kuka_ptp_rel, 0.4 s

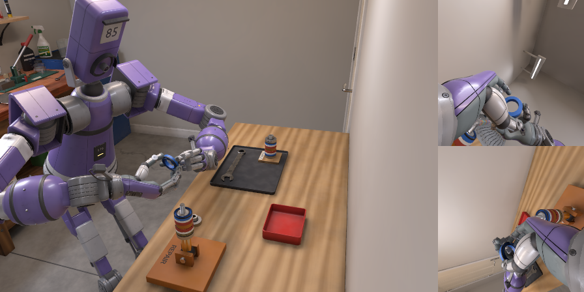R joints 81 64 -58 114 -47 26 -106, 498 -71 305, -8 96 26, 76 23 -60, 42, tips 15 19 124, 21 75 125, 4 76 125, -12 71 122. L joints 83 41 -77 103 57 30 80, 495 -54 306, -18 -97 19, -86 6 -50, 43, tips 15 -7 124, 15 -86 126, 6 -44 74, -10 -40 66. Torso joints 444. Base. Camera 1135 -622 775, -57 69 -45, 78 62 -4

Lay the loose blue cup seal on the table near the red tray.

R: PTP_REL {A1 -0.06, A2 0.00, A3 0.06, A4 -0.04, A5 0.07, A6 0.05, A7 -0.08}
R: GRIP(27.3)
L: PTP_REL {A1 -0.03, A2 -0.06, A3 0.01, A4 -0.02, A5 0.01, A6 -0.03, A7 -0.05}
L: GRIP(33.6)
L: SET_thumb({thumb_x 0.0, thumb_y -7.1, thumb_z 0.0})
L: SET_index({index_x -1.0, index_y 7.2, index_z 0.0})
